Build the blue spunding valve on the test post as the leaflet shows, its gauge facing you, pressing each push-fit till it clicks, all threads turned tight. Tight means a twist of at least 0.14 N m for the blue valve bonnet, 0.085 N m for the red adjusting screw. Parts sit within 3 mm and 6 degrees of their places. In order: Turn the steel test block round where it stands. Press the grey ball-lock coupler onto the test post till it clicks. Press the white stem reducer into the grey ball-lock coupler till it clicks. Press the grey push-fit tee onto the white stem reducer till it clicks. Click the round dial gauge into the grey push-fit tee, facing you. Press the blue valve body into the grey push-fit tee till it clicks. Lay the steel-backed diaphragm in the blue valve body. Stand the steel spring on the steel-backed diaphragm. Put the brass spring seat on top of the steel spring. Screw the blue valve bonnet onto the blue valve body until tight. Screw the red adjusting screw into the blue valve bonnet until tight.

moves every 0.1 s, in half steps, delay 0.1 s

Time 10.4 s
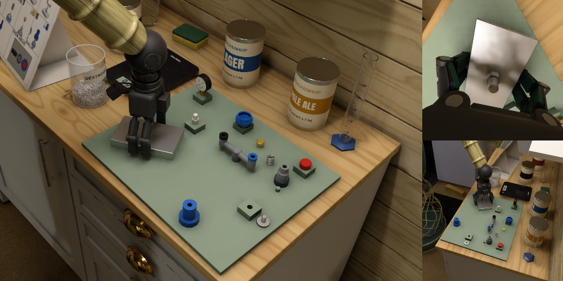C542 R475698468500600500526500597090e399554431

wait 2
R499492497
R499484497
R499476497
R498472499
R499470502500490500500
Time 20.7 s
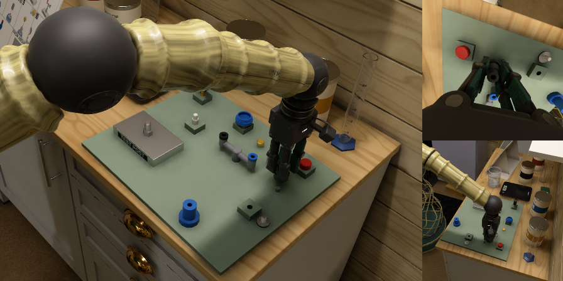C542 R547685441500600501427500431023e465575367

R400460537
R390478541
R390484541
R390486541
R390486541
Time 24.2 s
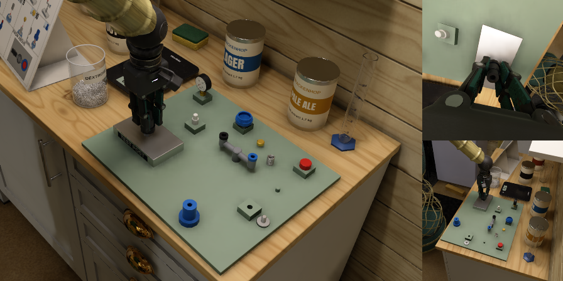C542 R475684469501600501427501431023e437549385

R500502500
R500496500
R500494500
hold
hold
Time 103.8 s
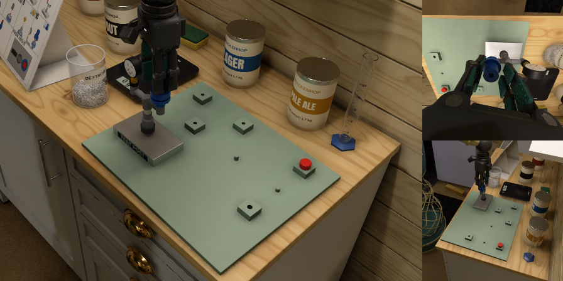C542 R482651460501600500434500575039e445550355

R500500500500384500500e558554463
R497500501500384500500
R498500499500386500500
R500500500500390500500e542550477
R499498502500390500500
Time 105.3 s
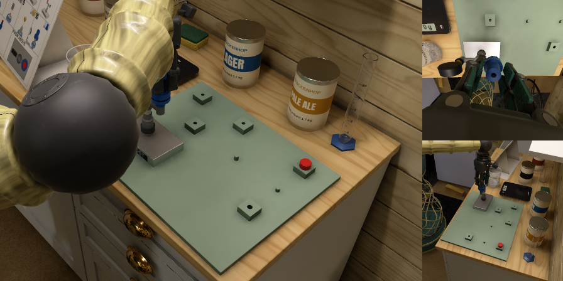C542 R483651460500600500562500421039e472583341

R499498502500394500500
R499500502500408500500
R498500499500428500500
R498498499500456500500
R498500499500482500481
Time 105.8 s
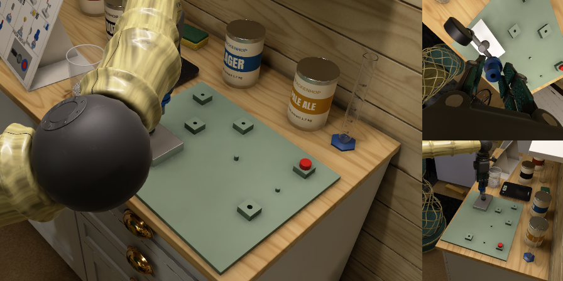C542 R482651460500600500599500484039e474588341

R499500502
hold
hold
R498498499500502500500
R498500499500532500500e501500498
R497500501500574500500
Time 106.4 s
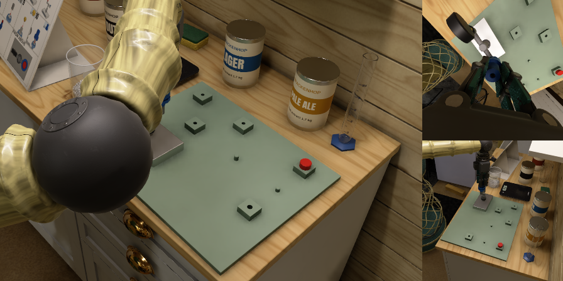C542 R483651460500600500598500482025e474588341

R497500501500600500500
R497500501500606500500e487474502
R497500501500606500500
R497500501500606500500e484474503
R497500501499608502500
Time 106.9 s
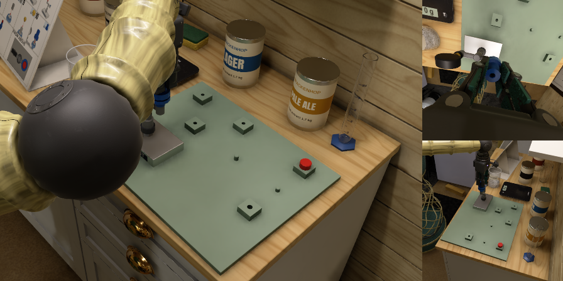C542 R483651460500600500554500416025e471583341

R497500501499608502500
R497500501500608500500e482468509
R497500501498608499500
R497500501499606502500
R497500501499608502500e474464512
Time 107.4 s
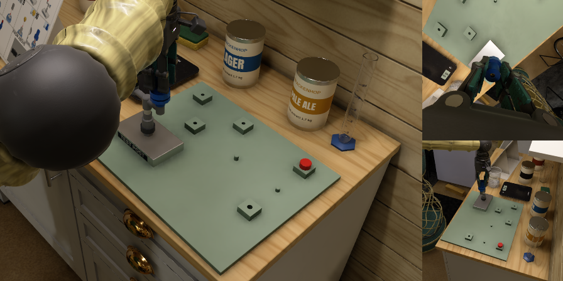C542 R483651460500600501449501414025e465572343

R497500501499610502500
R497502501499612502500e471458517
R496502501497612501500
R495502502497614501500e462454525
R497502503500614500500
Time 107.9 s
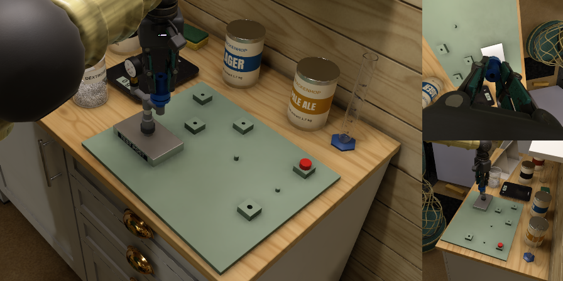C542 R483651460501600501400501499025e456560348

R497502503499616502500e455454531
R497502503499618502500
R497502503499618502500e445450540
R495504502500616500500
R495504502500616500500e440454549
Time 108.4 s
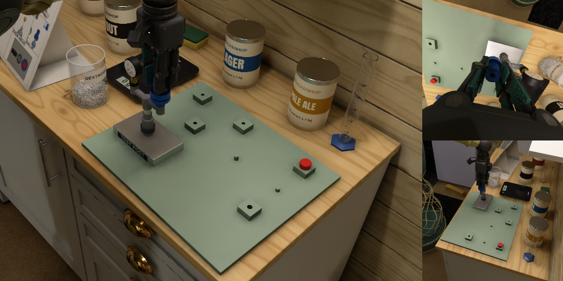C542 R483651460501600500453500588025e441546358

R497504503499618502500
R497506503499618502500e435462558
R497506503497616501500
R497506503498618499500e429470568
R497506503498616499500
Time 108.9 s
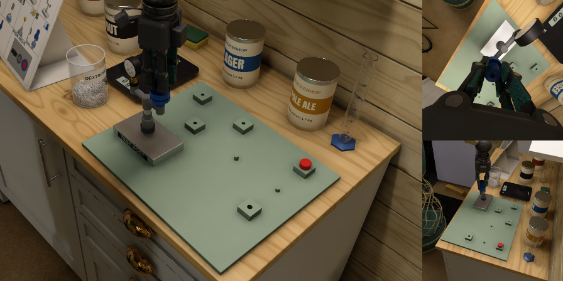C542 R483651460500600500557500582025e423536373

R496506501497616501500
R497508501497618501500e428488578
R497506503497604501500e439494570
R495506502497580501500
R495508502499552502500
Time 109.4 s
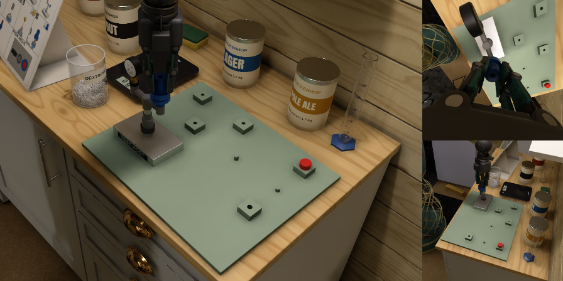C542 R483651460500600500600500494025e406533391

R495506502499524502500
hold
hold
hold
hold
R497506503499498502514
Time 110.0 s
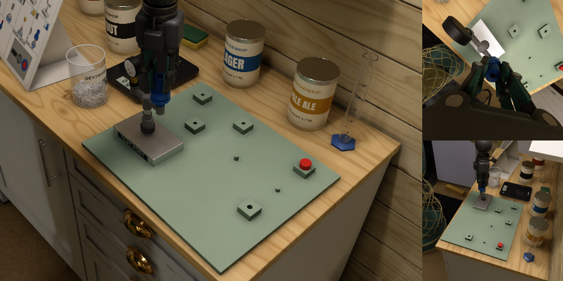C542 R483651460500600500597500477025e403533393

hold
R497506501
hold
R498498499500472500500
R497496501500426500500e547500447
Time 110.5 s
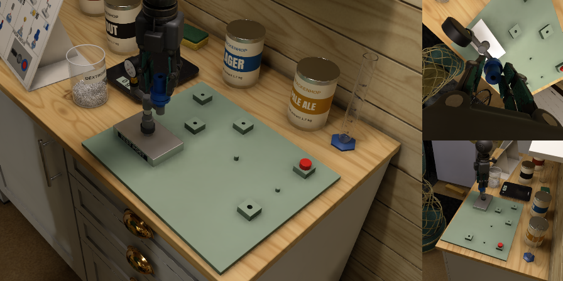C542 R483652460500600500598500480039e405533392

R500496500502394501500
R501498496502384501500e574512422
R500498500500384500500
R497498503500384500500e576524429
R497500501500384500500
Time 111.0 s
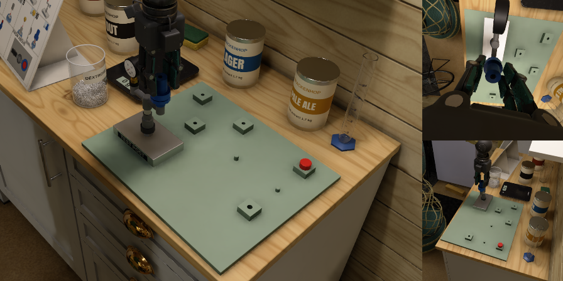C542 R482651460500600499570500571039e423536373

R501500498502382501500e577538434
R500500500501384503500
R499498502500384500500e571546444
R499498502500382500500
R498500499500384500500
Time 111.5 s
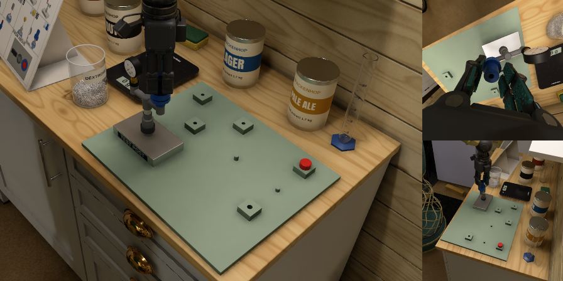C542 R482651461501600500469501595039e442547357

R501500498502382501500e560552456
R498500499502382501500
R500500500500386500500e552556468
R497500501500388500500
R497500501500388500500
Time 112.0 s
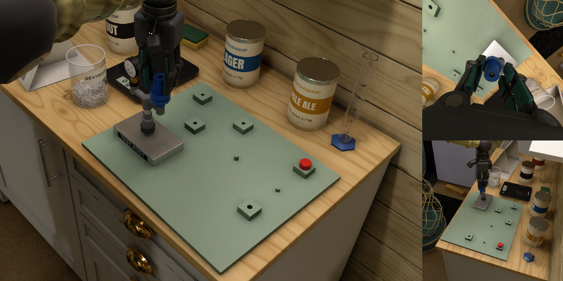C542 R483651460500600500401500517039e457561348

R498500499500388500500e539548480
R500500500500390500500
R500500500502388501500
R497498501502388501500e530544487
R497500501500392500500
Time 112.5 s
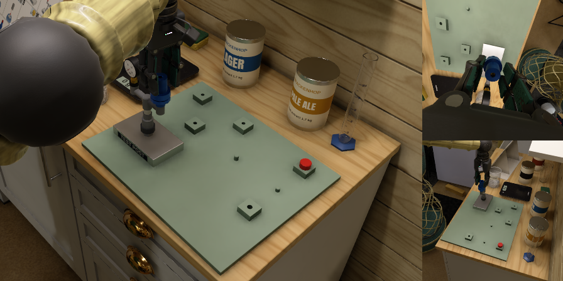C542 R483651460500600501436501423039e465573343

R500500500500394500500
R500500500500394500500e522536493
R498500499500394500500
R498500499500394500500
R497498501500394500500e518532496
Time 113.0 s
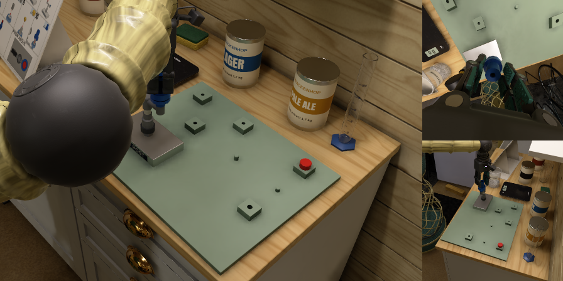C542 R483651460500600500530500405039e471582341

R497498501500394500500
R500500500502392501500
R500500500502402501500e513526498
R497500501500422500500
R497500501500448500500
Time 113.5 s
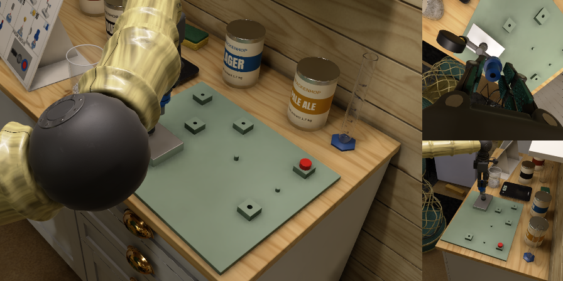C542 R483651460499600500595501469039e475589341

R497498501500474500500
R498498499500494500481
hold
R499500502
R499500502500500500500
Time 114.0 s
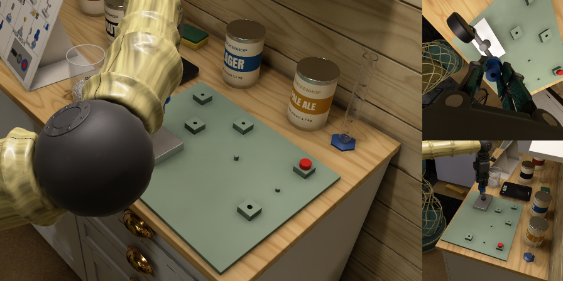C542 R483651460499600500599500485025e475589341

R497500501500520500500
R497500501500562500500e494490500
R497500501500594500500
R499500502500606500500e489478500
R497500501500606500500
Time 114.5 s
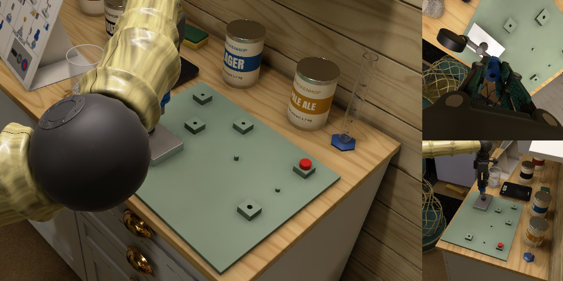C542 R483651460499600500580501440025e473586341

R497500501498606499500
R497500501498606499500e483472505
R497500501498608499500
R498502499500608500500
R498502499500608500500e481468506
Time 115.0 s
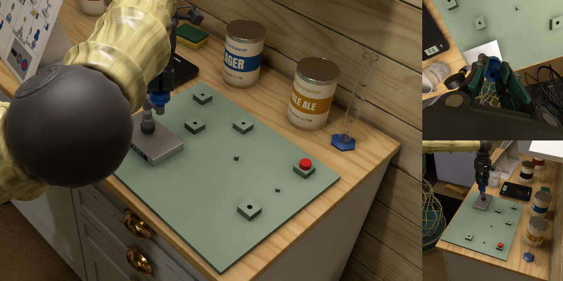C542 R483651460500600501493501400025e468577342

R497502501497606501500
R497502501497606501500e478464513
R497502501497608501500
R497502501499612502500e471458517
R497502501499614502500
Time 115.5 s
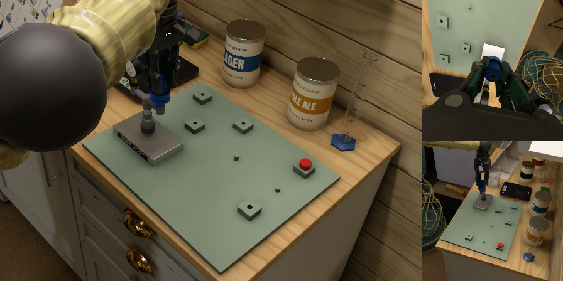C542 R483651460500600501417501444025e463569344

R497502501497612501500e464456523
R497502503497614501500
R495502502497616501500e456452529
R495502502499616502500
R497504501500616500500e449452537
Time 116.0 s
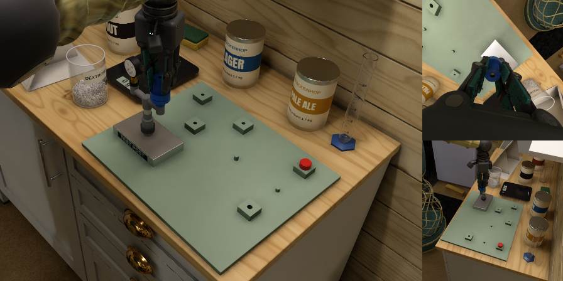C542 R483651460501600500411501545025e452556350

R497504503499618502500
R495504502499618502500e441452547
R495504502497618501500
R497504503499618502500e435458558
R497506503500618500500e434464559
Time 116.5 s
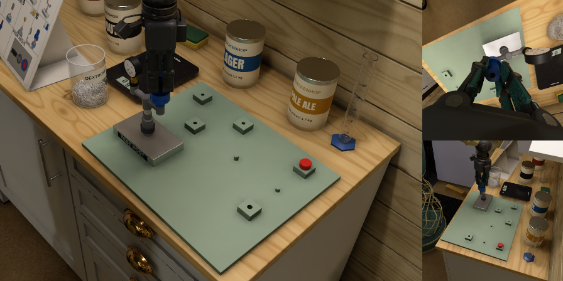C542 R483651460500600500510500599025e433541364

R497506503498618499500
R497506503497616501500e428472570
R497506503497616501500
R495508502497618501500e429482574
R495508502498610499500e434488572
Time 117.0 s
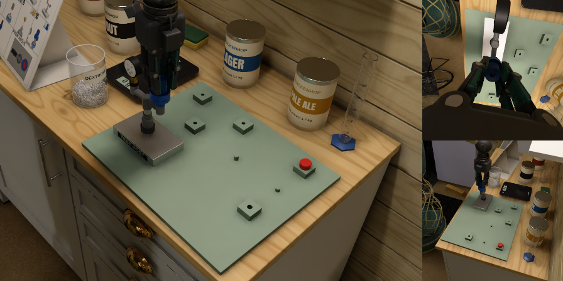C542 R483651460500600500593500537025e414534382

R497508503497588501500
R497508503499560502500
R497508503499532502500
hold
hold
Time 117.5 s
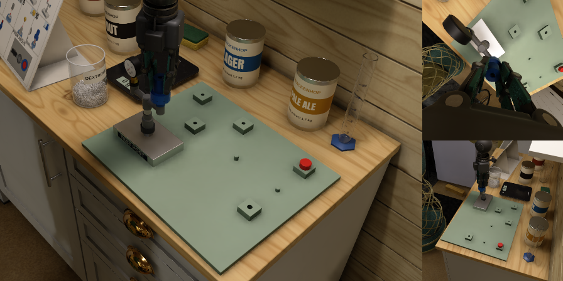C542 R483651460500600500597500478025e405533392

hold
hold
R495508502499498502515
hold
R497506503
hold
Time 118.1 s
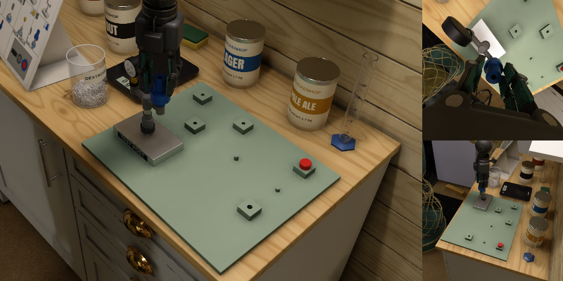C542 R483652461500600500598500478040e405533392

R498498499500492500500
R498496499500472500500
R500496500500456500500
R500498500500458500500e528502470
R500498500500470500500
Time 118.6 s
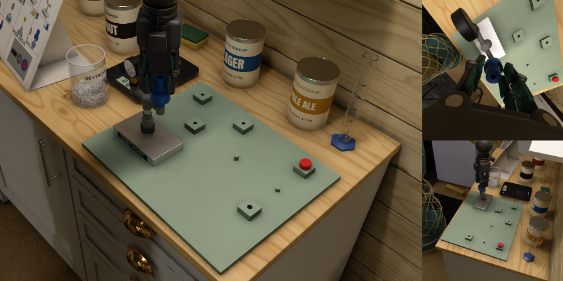C542 R482651460500600499600500503040e410533387

hold
R497500501500496500481
R497500501
hold
hold
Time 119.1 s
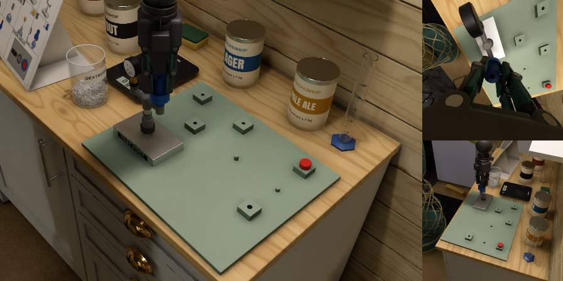C542 R483651460500600499600500510025e411533386

R497500501500508500500
R497502501500528500495
R497502501500544500500
R497504501500542500500
R497504501500530500500e488500517
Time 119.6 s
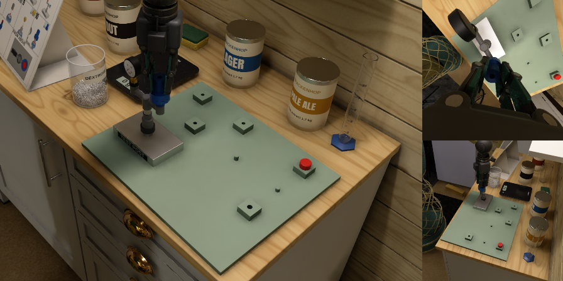C542 R483651460500600500599500485025e406533391

hold
hold
hold
hold
hold
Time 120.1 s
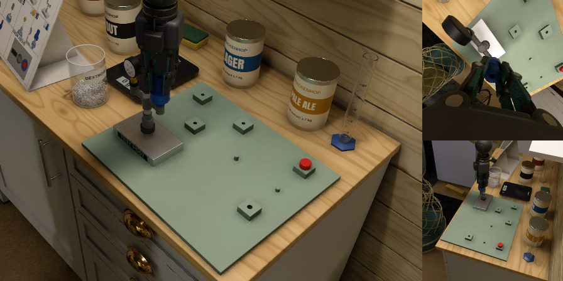C542 R483651460500600500598500479025e406533391

R497504501500502500514
hold
hold
hold
R501498498500490500500
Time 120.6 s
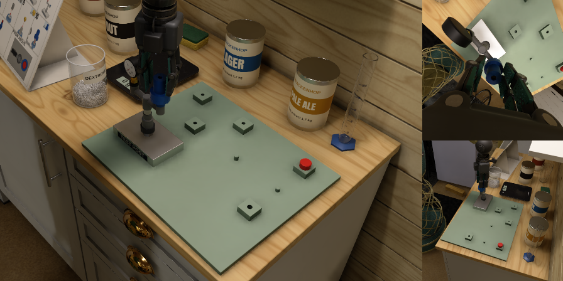C542 R482652461500600500598500478039e405533392

R500496500500460500500
R500496500500440500500
R500496500500444500500e538504458
R498498499499460502500
R498500499500478500500
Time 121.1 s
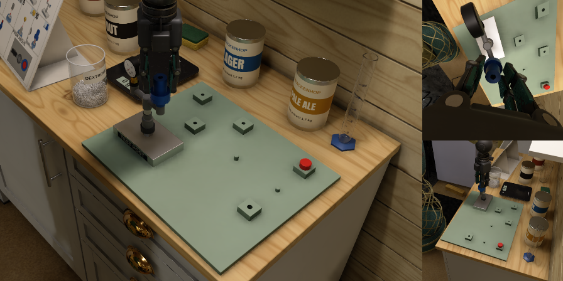C542 R482651460500600499598500519039e413533384

R499500502500494500481
hold
hold
hold
R498500499500510500500
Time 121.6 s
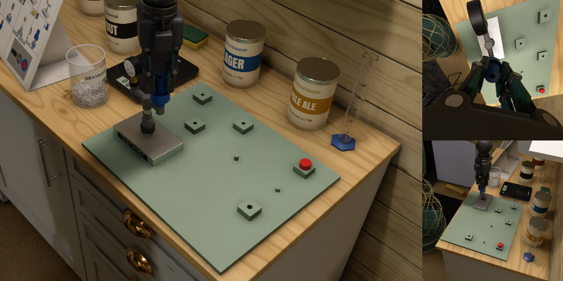C542 R483651460500600499598500521025e413533383

R497502501500538500500
R497504501500560500500
R497504501500558500500
R497504501500542500500
R497504501499520502500
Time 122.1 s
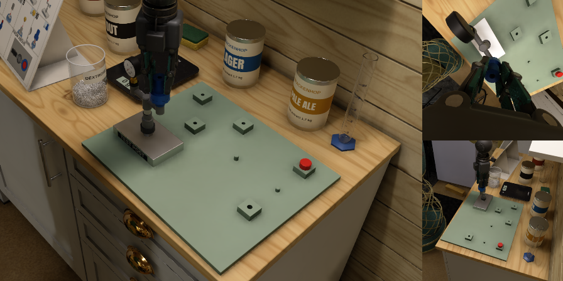C542 R483651460500600500598500481025e405533392

R497504501499506502500
hold
R497504501
hold
hold
R497504501500500500514
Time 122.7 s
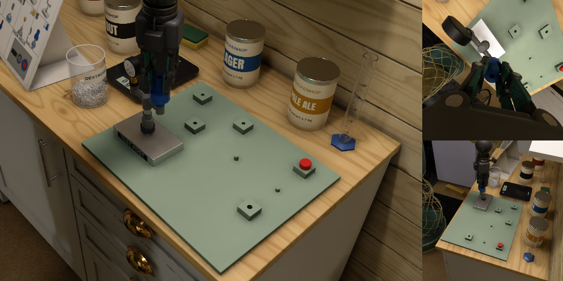C542 R483651460500600500598500478025e405533392

hold
R497504501
hold
R501498498499486502500e517500483
R498496499500446500500
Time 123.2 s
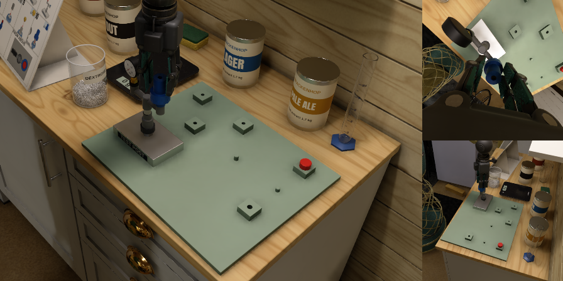C542 R482652461500600500598500479039e406533391

R500496500502416501500
R501496498502420501500e552506444
R500498500500444500500
R499500502500472500500
R497500501500492500480
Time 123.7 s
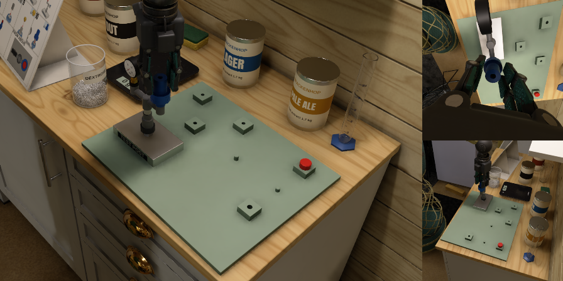C542 R483651460500600500593500537039e416534381

hold
R500498500500500500500
R499500502
hold
hold
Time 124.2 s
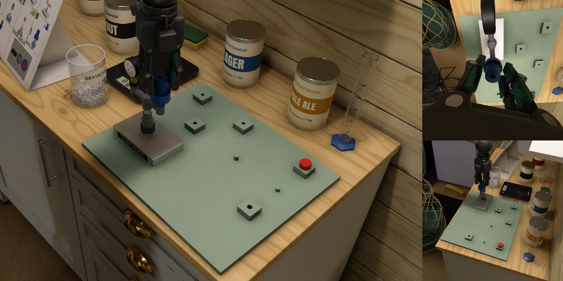C542 R483651460500600500592500538039e416534381

hold
hold
R498500499500514500500
R498500499500554500500e470494532
R498502499498584499500
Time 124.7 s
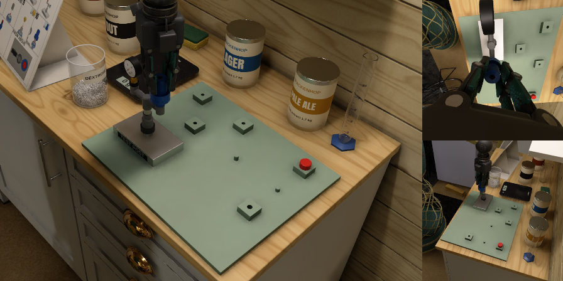C542 R483651460500600500595500530026e413533383

R498502499498580499500e453496553
R497504501498556499500
R498504499499528502500
R498504499499510502500
hold
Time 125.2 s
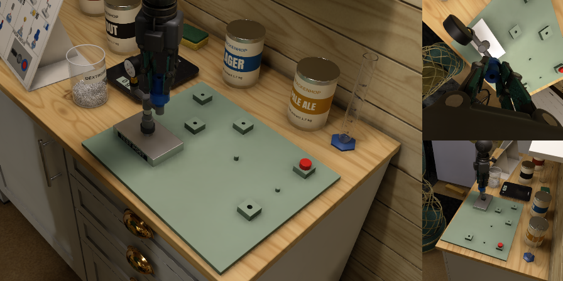C542 R483651460500600500598500479025e405533392

hold
hold
hold
R497504501500500500514
hold
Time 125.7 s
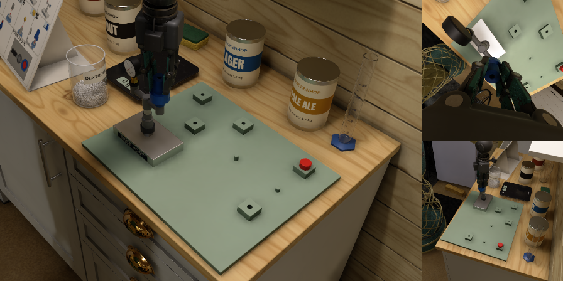C542 R483651460500600500598500478027e405533392

hold
hold
R501498498500488500500
R500496500500452500500
R500496500499422502500e552504444
